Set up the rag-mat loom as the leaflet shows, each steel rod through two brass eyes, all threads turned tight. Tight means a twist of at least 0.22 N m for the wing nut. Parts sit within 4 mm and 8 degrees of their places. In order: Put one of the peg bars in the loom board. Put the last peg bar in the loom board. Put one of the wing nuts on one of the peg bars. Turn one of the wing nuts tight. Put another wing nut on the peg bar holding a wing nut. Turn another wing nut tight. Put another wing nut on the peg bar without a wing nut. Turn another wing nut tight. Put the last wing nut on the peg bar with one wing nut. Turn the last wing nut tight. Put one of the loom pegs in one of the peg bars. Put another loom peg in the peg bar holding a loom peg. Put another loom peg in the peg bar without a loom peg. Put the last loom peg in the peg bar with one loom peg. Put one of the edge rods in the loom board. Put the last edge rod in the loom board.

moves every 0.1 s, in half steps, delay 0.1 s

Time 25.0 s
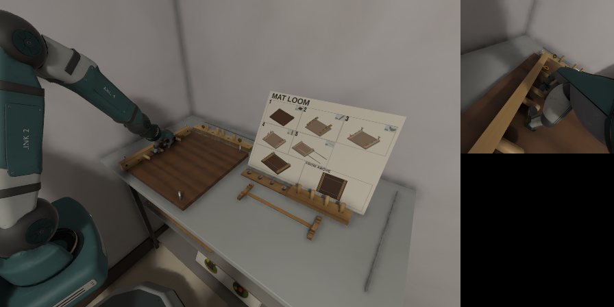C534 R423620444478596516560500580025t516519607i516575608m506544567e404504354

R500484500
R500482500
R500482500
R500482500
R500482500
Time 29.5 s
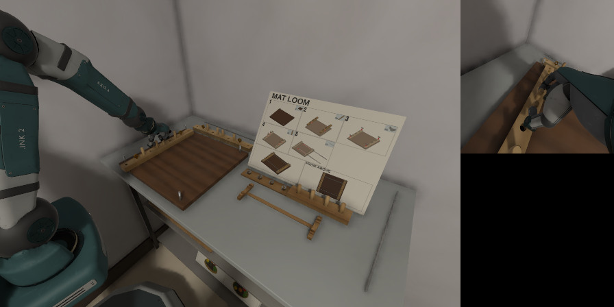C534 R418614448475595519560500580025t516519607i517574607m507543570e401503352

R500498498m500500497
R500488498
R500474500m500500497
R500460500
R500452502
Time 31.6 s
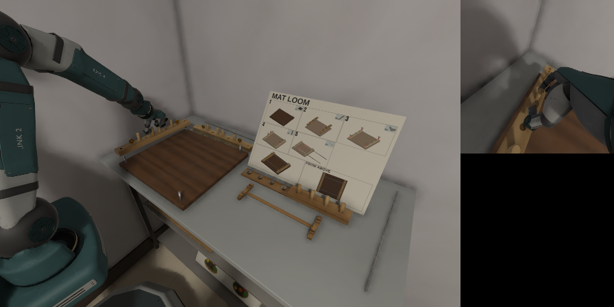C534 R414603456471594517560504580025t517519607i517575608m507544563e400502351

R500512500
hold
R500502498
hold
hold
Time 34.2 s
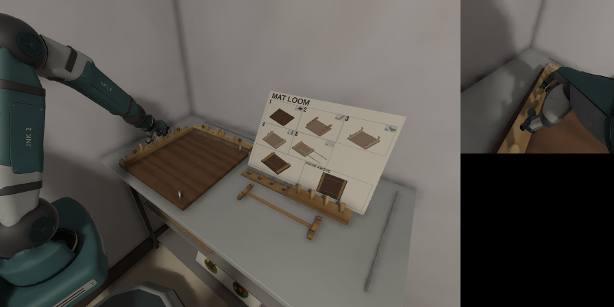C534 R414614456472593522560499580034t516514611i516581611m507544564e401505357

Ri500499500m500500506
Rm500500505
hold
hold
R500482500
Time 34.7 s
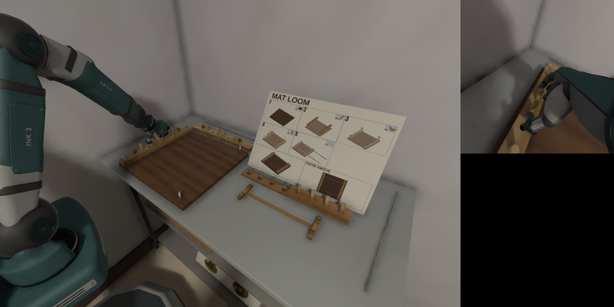C534 R414614456472593522560499580038t515510614i515584615m507544573e401505357

R500464500m500500501
R500456500
R500462500
R500476500
hold
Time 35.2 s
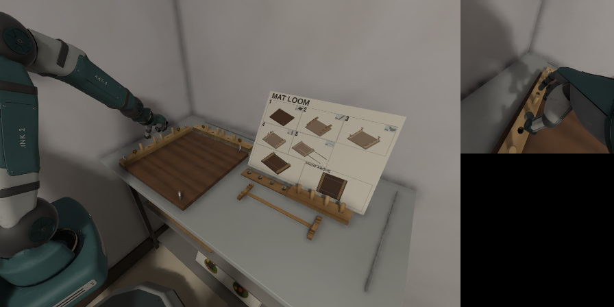C534 R414606456472593522560499580038t515510614i515584615m507544574e400503353

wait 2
Rt500499501i499501502
Rt501495505i499506506
Rt503488509i499514509
Rt497482508i501515507
Rt499484504i501511503
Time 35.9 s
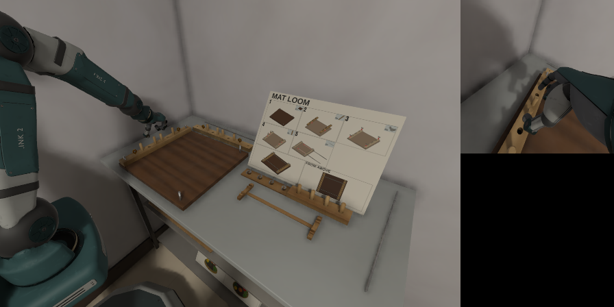C534 R414605456472593522560499580048t516505619i514591621m507544574e400502352

Rt499490500i501508500
Rt501495499
hold
Rt500499500
R508492502502500499500t500517502i500488502
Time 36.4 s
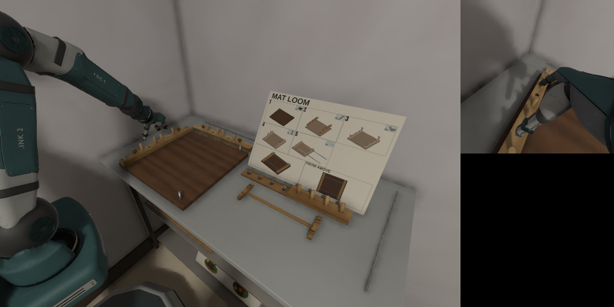C534 R414605456472593522560499580072t515487623i515606624m507544574e400502352

R519478505504498493500
R545474511509498488500t500514501i500487501
R574484517518502484500t500508499i500489500
R596498522525506482500t500508500i500489500
R604502522526508480500t500506500i500496500
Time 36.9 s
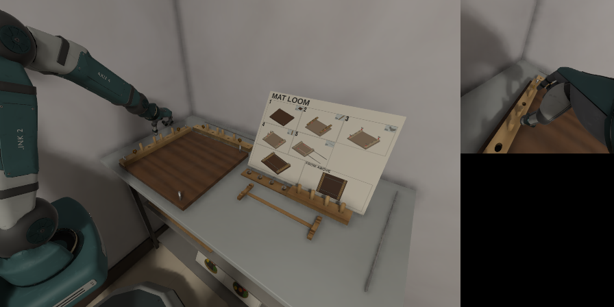C534 R425601460480593531560486579044t515506625i515588626m507544574e401502352

R608502523512510484500i500496500
R609500525492508492500t500503500i500497500m500500499
R610498530476508498500t500501500i500498500m499500500
R612498530467506502500t500506499i500494499m500500499
R614498531464504505500t500499500i500500499m500500501
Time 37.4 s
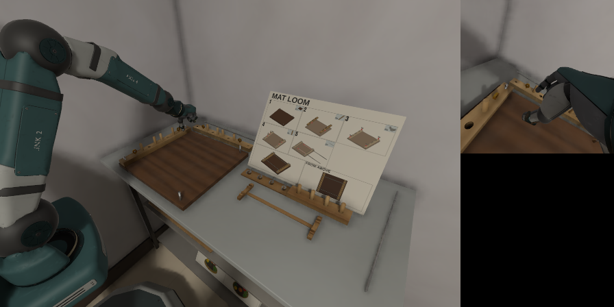C534 R452601467490595529564484575036t515512625i515582626m506544574e410508359

R613498533463504509500i500501500
R610502532465502510500
R608508529467500508500
R587518522474496506500
R553530511485494502500
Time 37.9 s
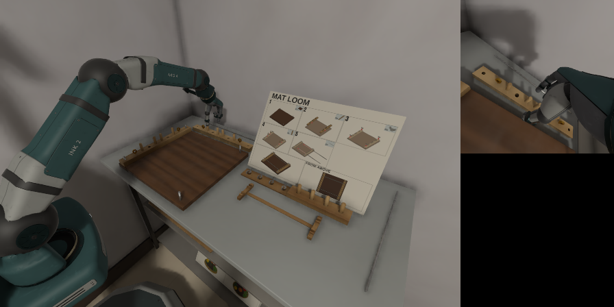C534 R480603474483599497565514575036t515511625i515582625m506544575e426527375

R521528505494494499500m500500499
hold
R504502501
R502498499500500500500
hold
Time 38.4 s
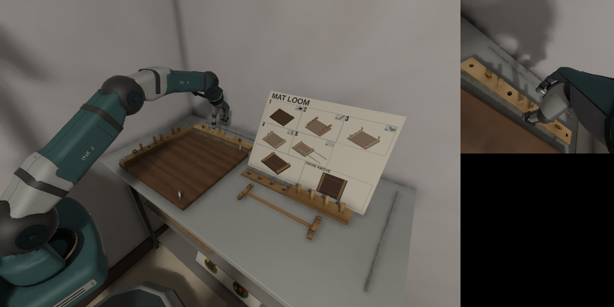C534 R484607475483598491562517576037t515511625i515582625m506544574e431538381

R500500500
R500510500
R500526500
R500544500
R500554500
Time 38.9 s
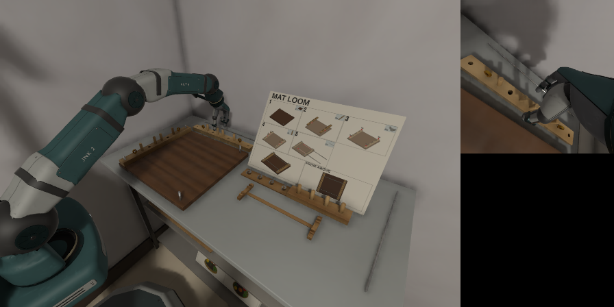C534 R484611475483598491562518576037t515511625i515582625m506544574e432539381

R500554500
R500546500
R500532500
R500518500m500500501
hold
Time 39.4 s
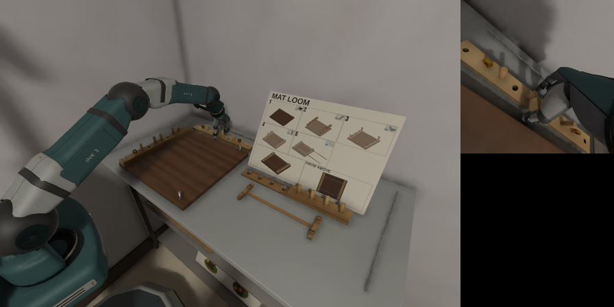C534 R484622475483598491562518576037t515511625i515582625m506544574e433542383

hold
Rt500504500i500495500
hold
Ri500495500
Rt500504500i500495500
Rt500504500i500495500
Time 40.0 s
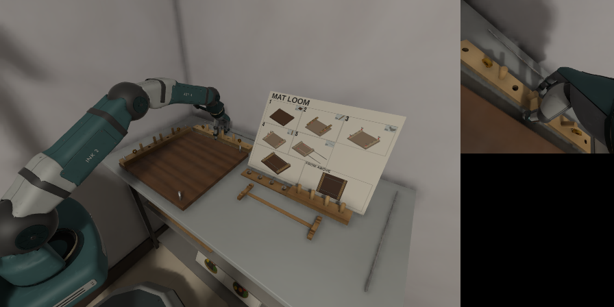C534 R484622475483598491562517576031t515514625i515578625m506544575e433542383

Rt500504500i500495500
Rt500505500i500495500
Rt500505500i500495500
Rt500500499i500495500
Ri500495500
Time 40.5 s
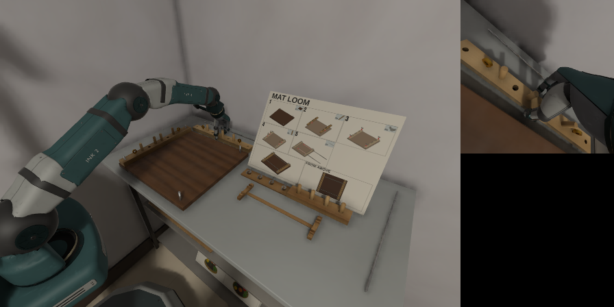C534 R484622475483598491562518576023t516519625i515570626m506544575e433543383

Ri500495500
Rt500508499i500495499m500500499
Rt501518497i502487496m500500497
Rt501519497i502487496
Rt501514498i502490497m500500497
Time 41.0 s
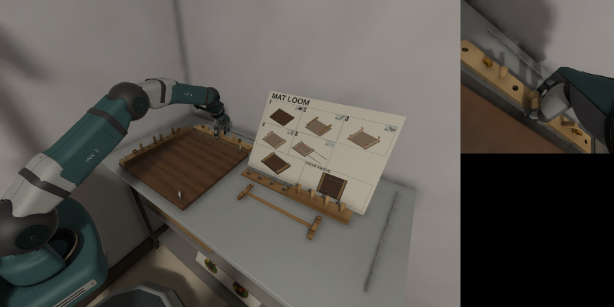C534 R484622475483598491562518576020t515520624i516567625m506544573e433543383

Rt501516497i502487496m500500497
Rt501518496i502484495m500500497
Rt501520496i502483495m500500497
Rm500500497
R500488500m500500497
R500472500m500500497
R500444500501504502500
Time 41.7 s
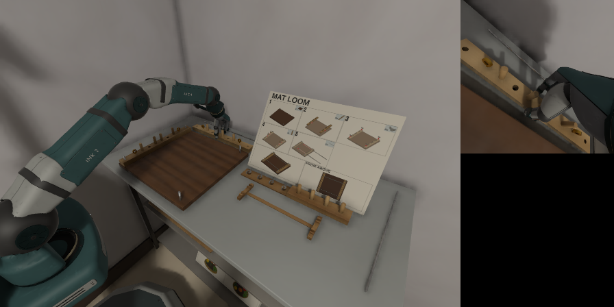C534 R484621475483598491562518576020t515520624i516567625m506545568e433542383

R500418498501510504500t502520495i502482494m500500497
R501402494500514508500t502523494i502479493m500500497
R500392490500516510500t502525493i503476491
R500402477499522512500t503526493i504475491m500500498
R496418460499528514500
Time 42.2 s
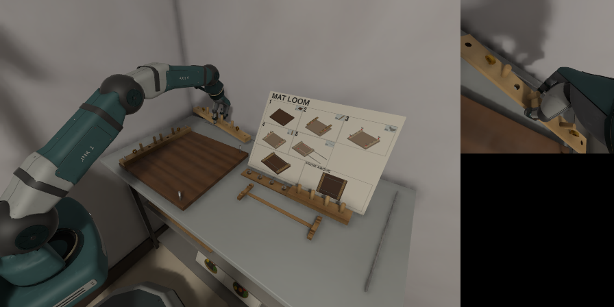C534 R484596473475597494571522567020t515521624i515567625m507545563e431535379

R493446445498532516500t502526493
R493468438498536516500
R494484433498536516500
R493494430498536516500
R491498430496536516500
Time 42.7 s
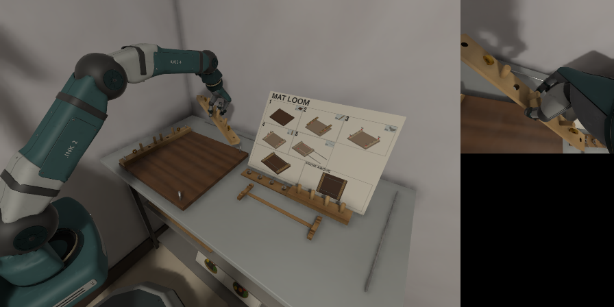C534 R482588459463593502583532545019t515521624i516567625m507545563e429524370

R493500430497534514500
R495498429497534514500
R493498430497536514500
R493500430497536514500
R493500430497536512500
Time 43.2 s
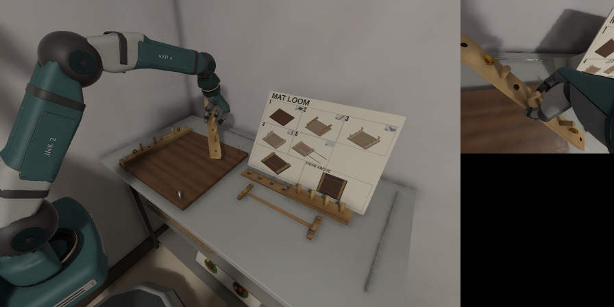C534 R479588442454588514588544516019t515521624i516567625m507545563e425513359

R493498430497536512500
R491498430497536512500
R490500432495536511500
R492502432495536511500t504526493
R491506436495536511500
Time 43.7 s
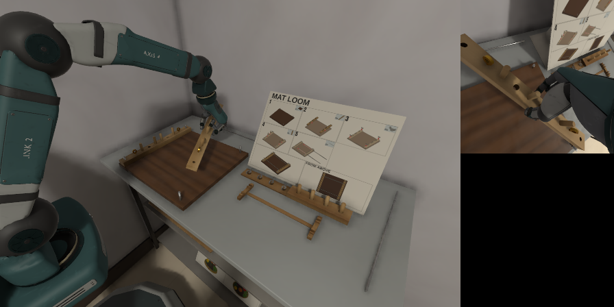C534 R477588425452583528584552486019t515522624i516567625m507545563e420505348

R491514438495536511500
R492528442495536511500
R494548449496536509500
R496566460496534509500
R496580474496528507500
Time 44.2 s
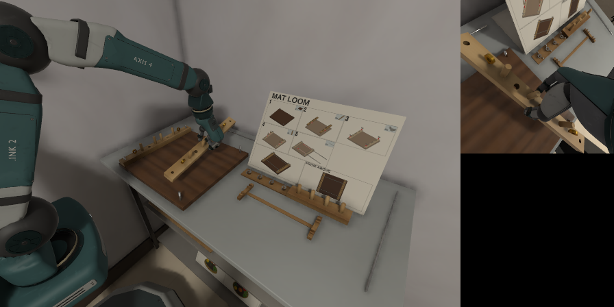C534 R475598410457580541568559456019t516522624i516567625m507545563e417502342

R499574487497518505500
R500556494497512503500
R501532496
R500514498
R500502500500500500500
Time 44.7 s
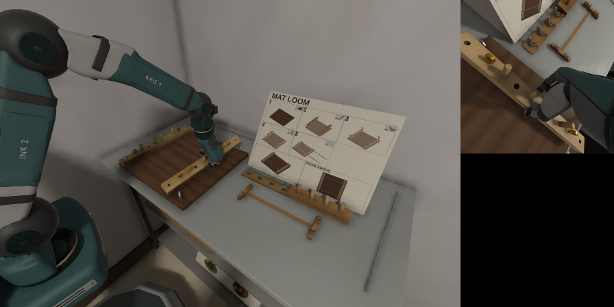C534 R475611408459580544562560449019t516522625i516567625m507545563e421505345

hold
hold
R500504500498498501500
R502510500497494503500
R502514500495492503500
R502514500495490503500
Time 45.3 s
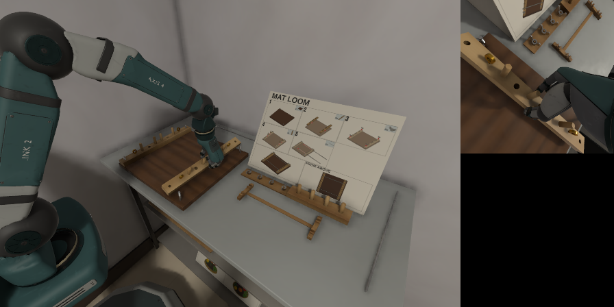C534 R475613408457580541562560449019t516522625i516567625m507545563e422505346

R502512500497490503500
R500512500497492503500t501519495i502481494
R500506500497496503500t500507499i500493499
Rt500499500i500501500
R500496502t500497500i500503500
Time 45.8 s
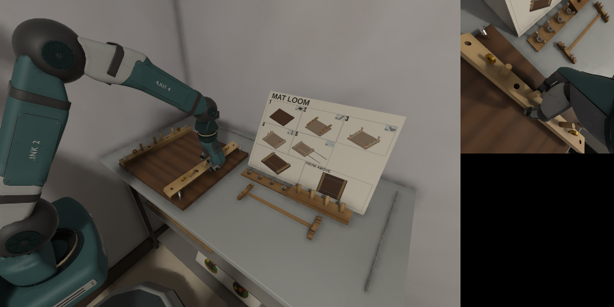C534 R475615408452580536563560451020t516521625i516568626m507545563e425508349

R498494501t501500500i501499500
Rt500499500i500501500
R498496500t500495500i500507500m500499505
R500496500t499493500i499511500m500499506
R500494502t499498500i499506500m500500506
